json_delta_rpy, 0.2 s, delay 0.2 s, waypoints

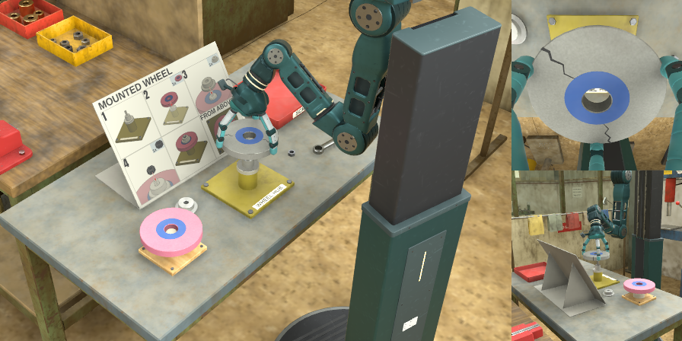R 316 175 167, 0 0 -100, -23 -97 0, 141, tips 0 -79 153, 69 40 153, -68 39 153. Base. Camera -1025 1017 1392, 64 -41 -65, -53 -85 1

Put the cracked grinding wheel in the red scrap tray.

{"arm": {"position": {"x": 48.7, "y": -83.2, "z": 1.9}, "rotation": {"roll": 0.2, "pitch": 0.2, "yaw": -10.6}, "grip": 0.86, "thumb": {"thumb_x": 0.0, "thumb_y": 41.5, "thumb_z": 2.6}, "index": {"index_x": -54.9, "index_y": -31.8, "index_z": -2.3}, "middle": {"middle_x": 54.5, "middle_y": -31.1, "middle_z": -2.3}}}
